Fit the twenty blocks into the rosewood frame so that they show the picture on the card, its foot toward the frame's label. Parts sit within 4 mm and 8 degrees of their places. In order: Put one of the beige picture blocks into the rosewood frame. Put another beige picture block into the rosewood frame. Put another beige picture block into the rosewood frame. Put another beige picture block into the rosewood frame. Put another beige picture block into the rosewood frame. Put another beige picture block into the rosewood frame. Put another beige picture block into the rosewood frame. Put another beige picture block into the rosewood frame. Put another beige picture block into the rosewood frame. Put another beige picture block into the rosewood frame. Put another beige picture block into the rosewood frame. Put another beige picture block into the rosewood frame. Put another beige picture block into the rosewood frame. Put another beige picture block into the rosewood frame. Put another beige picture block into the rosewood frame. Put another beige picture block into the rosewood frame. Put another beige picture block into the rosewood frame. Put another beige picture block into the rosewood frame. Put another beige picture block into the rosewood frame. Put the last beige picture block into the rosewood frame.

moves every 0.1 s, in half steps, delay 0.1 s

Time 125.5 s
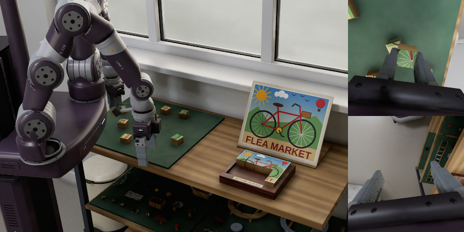C528 R468713580500600499521501598094e429599574 L427751732499600501437499578035e422629705

L601498415498562498500
L603500413498566498500
L603500415497568496500
Re502500500 L601498415495566497500e559504445
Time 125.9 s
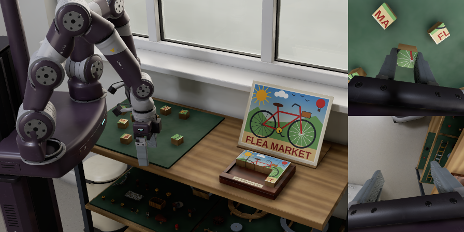C528 R468713580500600499521501598094e429599574 L450751714499600502478498597035e438627695

L601498415496566499500
L601498417498566498500
L601500417498566498500
L603500417496566499500
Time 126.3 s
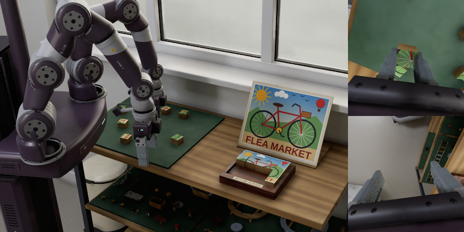C528 R468713580500600499521501598094e430599574 L472751696499600501527499596035e451628683

L603500415495566497500
L603498415497566496500
L603498417498566498500
L603500417498566498500
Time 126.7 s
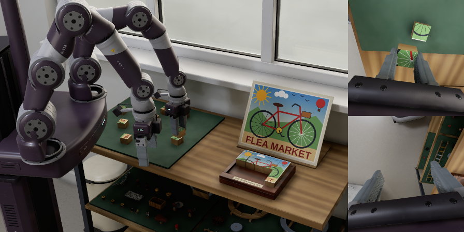C528 R469713580500600499521501598094e430599574 L495751678499600501570500571035e463632671

L603500417498566498500
L603498417498566498500
L603498417498566498500
L603500415498566498500
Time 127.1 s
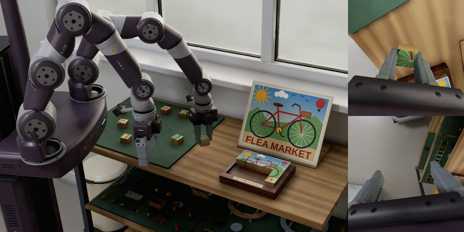C528 R469713580500600499521501598094e429599574 L518751660499600501596501529035e474639660

L603502415495566495500
L605504416494564489500
L607504414491560481500
L605506415488552473500
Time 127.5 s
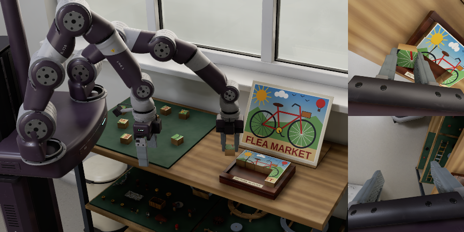C528 R469713580500600499521500598094e429599574 L541751642501600499598498479035e484653650

L594504424485540468500
L578504438486530470500
L553500458491520477500
L529500476494510485500
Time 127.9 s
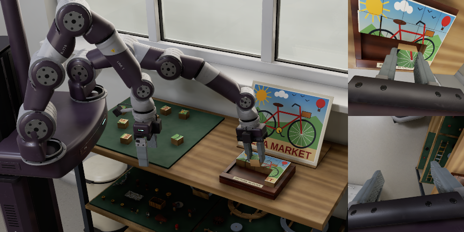C528 R469713580500600500521500598094e429598574 L561752626518597487584478451035e488667645

hold
L501500496
hold
L498498500
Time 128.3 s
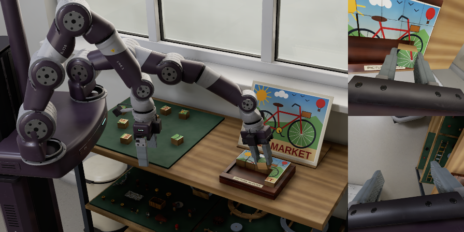C528 R468713580500600500521500598094e429598574 L565753622524596484580471448035e489669645

hold
hold
L496496501
hold
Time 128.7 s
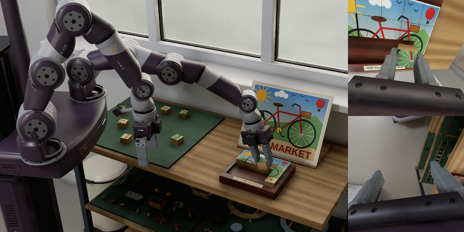C528 R469713580500600500521500598094e429599574 L565753623524596484580471448035e489669645

L496498501
hold
hold
hold
L496508501
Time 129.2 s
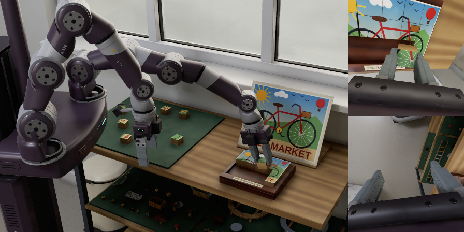C528 R469713580500600500521500598094e429599574 L565753623524596484580471448035e489669645

L496518503
L498526502
L498528502
L500526502500502498500
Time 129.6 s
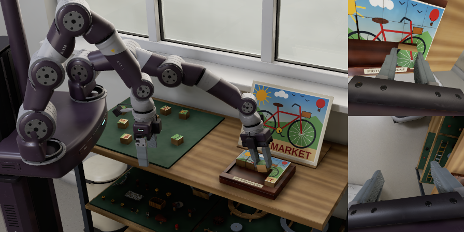C528 R468713580500600500521500598094e429599574 L564757623524596484581471448035e489672645

L500520502
L498514502
L498506502500500500513
L500502502
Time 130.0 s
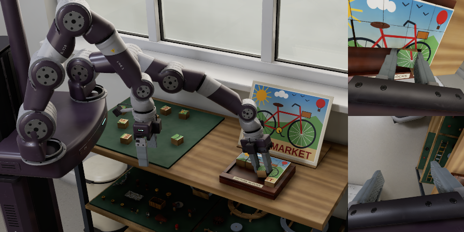C528 R468713580500600500521500598094e429598574 L565762623524596484580471447035e489677645

L498500500
hold
L498496498
L505496495
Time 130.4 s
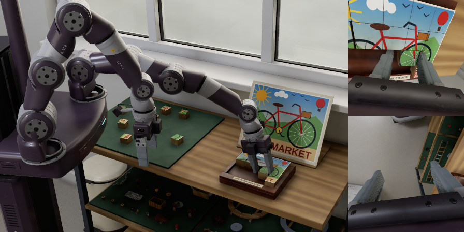C528 R469714580500600500521500598094e429599574 L565762623524596483580471447048e489678645

L511496492
L509498491
Re504502499 L507498493e503514495
Le504506497
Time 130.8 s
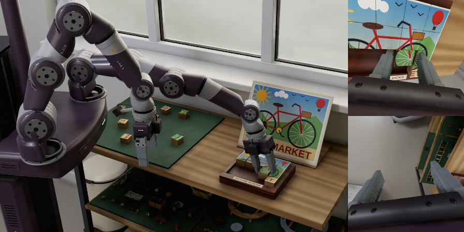C528 R469713580500600500521500598094e429599574 L567762622524596484580471447048e490682645

hold
hold
L494484501
Re504502499 L491470505500498500500e504444499
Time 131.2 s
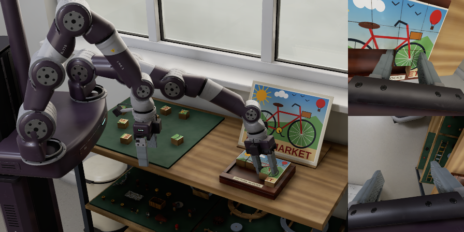C528 R468713580500600500521500598094e429598574 L568762622524596484580471447048e490683644

L484460514501490504500
L478458527502480512508
L465472551505462522500
L450490578506442531500
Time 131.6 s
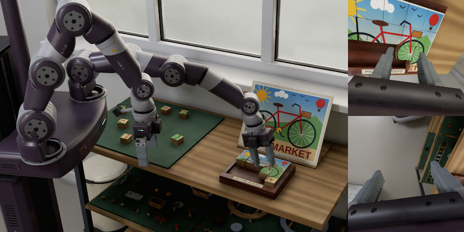C528 R468714580500600500521500598094e429598574 L565755625522597486585474454056e491670645

L437498600509428533500
L429498613510418529500
L426498618507414519500
L427496615504412512500
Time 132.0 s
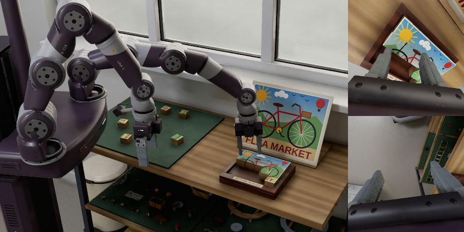C528 R469714580500600500521500598094e429598574 L553754645505600497600495502056e491661653

L429496615503412506500
L431498615503412504500
L431498615501412504500
L431498615500414502500
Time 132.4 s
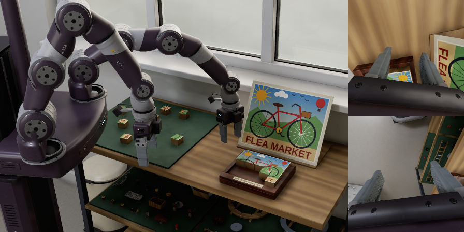C528 R468713580500600500521500598094e429598574 L539754671501600500577499564056e487649666

L431498615502414502500
L431498613502414502500
L431498613502412502500
L433500612500412502500
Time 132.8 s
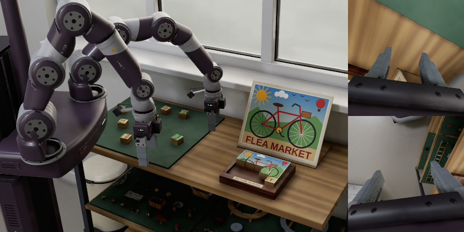C528 R469713580500600500521500598094e430599574 L524754696501600500522500598056e480644682

L433502614500412502500
L433504614502412502500
L433508612502412502500
L435510610502414502500
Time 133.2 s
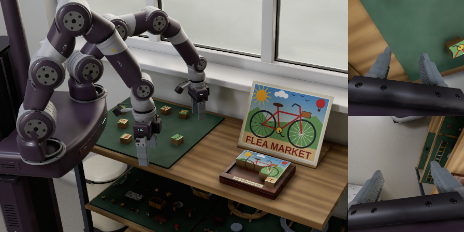C528 R469713580500600500521500598094e430599574 L510755721501600499457501590056e472643697

L443512597502424502500
L452510577502438502500
L467506551502458502500
L482502529502476500500
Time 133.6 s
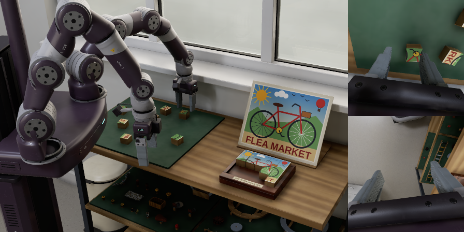C528 R468713580500600500521500598094e430599574 L498757742500600499415500553056e465647710

L492498513
hold
hold
L498498498500498500500
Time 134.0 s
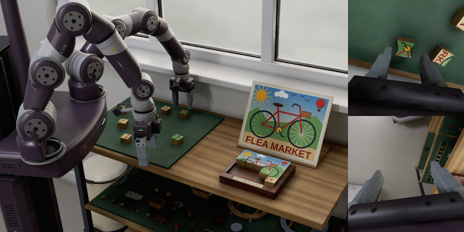C528 R469713580500600500521500598094e430599574 L496758746500600500410500544056e463648712

hold
L498498498500500500500
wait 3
L500498498
hold
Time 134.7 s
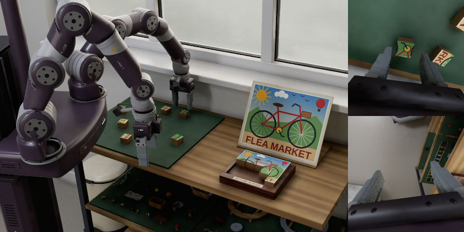C528 R469713580500600499521501598094e430599574 L496758746500600500410500543056e463649712

hold
L498496498
hold
L497506496
L499522494
L501532496
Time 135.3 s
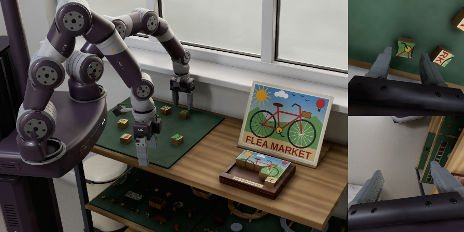C528 R468713580500600499521500598094e430599574 L496758745500600500410500543056e464649712

L502534498
L499526496500500500494
L498512498
L498502498502500500479
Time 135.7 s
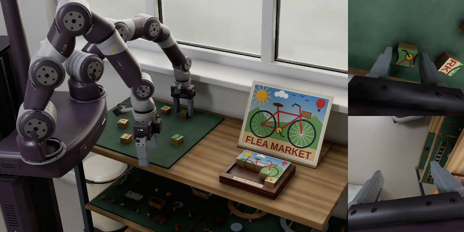C528 R469713580500600499521501598094e430599574 L497766745499600499410500543050e465655713

hold
hold
hold
L498490498500500498492
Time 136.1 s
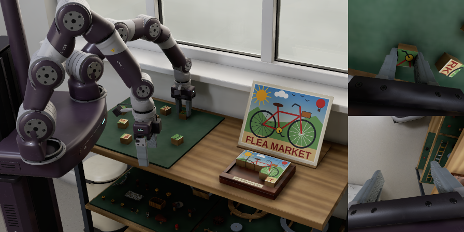C528 R468713580500600499521500598094e430599574 L497766745500600500410499543035e465655713

L499478496
L504458485
L514434468
L525432446500502502500
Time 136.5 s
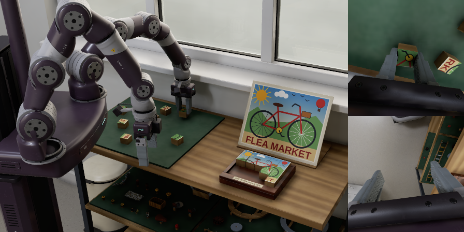C528 R469713580500600499521501598094e430599574 L498762743501600500410500543035e465651711

L537450420498504502500
L549472400498504500500
L553488390
L556496383498504500500
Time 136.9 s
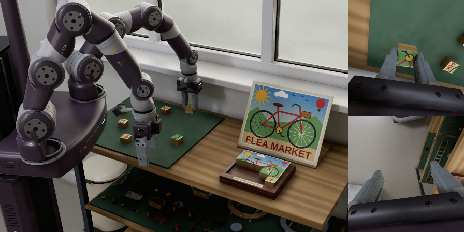C528 R468713580500600499521501598094e430599574 L506751727500600501411500545035e469641700

L556498381498506500500
L558498381
L558498379500504498500
L558498381500504498500
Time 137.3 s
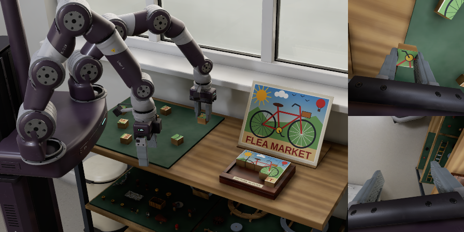C528 R469713580500600499521501598094e430599574 L518751702499600501412499547035e477640685

L558498379498504498500
L560498378498504498500
L558498381498506500500
L560500378498506498500
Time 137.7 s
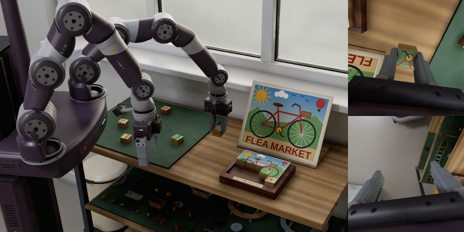C528 R469713580500600499521501598094e430598574 L531751676500600501413499550035e483643669

L560502378495504495500
L560502378492504487500
L560504380487504478500
L557504391484502474500
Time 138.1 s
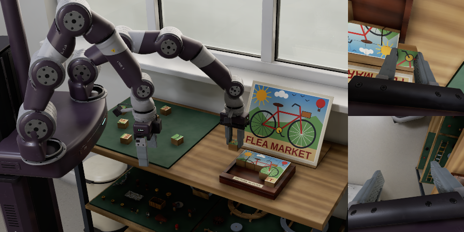C528 R469714580500600499521501598094e429598574 L544751650503600498415504553035e488651655

L550502408482502472500
L537502432484502476500
L521500461490502483500
L509498481493500491500
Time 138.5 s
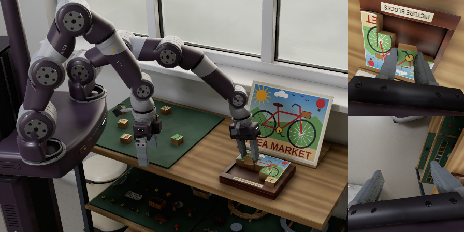C528 R468713580500600500521500598094e429598574 L555753630521597487419524553035e488655647

L503498494
L500498498
hold
hold
